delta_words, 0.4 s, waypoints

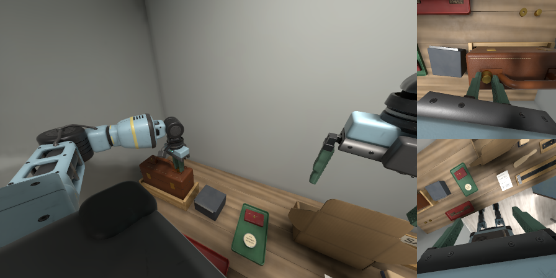R 244 190 147, 0 100 0, 78 0 -62, 110. L -138 450 492, 0 100 0, -78 0 63, 24. Base. Camera 659, 0 51 86, 100 0 0

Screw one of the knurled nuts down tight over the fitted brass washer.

R right 0 L right 0 ccw 42 open 10 B500500500
